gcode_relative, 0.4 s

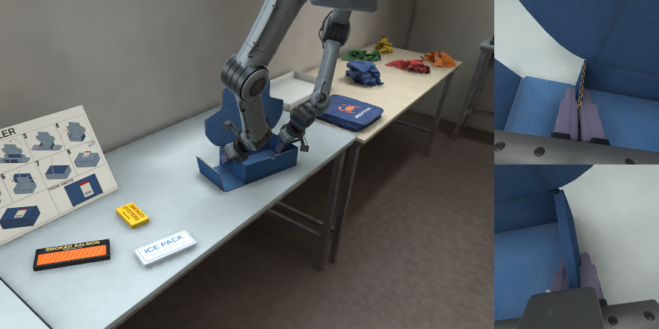R 211 -164 31, 42 -23 -88, -46 -89 1, 13. L 353 38 50, 61 -31 -73, -45 -89 0, 6. Base. Camera -240 1241 818, 34 -79 -51, -91 -42 5

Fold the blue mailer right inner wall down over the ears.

T1 G91 G1 X-0.4 Y-0.6 Z-1.3 A-0.1 B-0.6 C0.0 S7.2
T2 G91 G1 X0.0 Y0.0 Z0.0 A0.0 B0.0 C0.0 S0.0
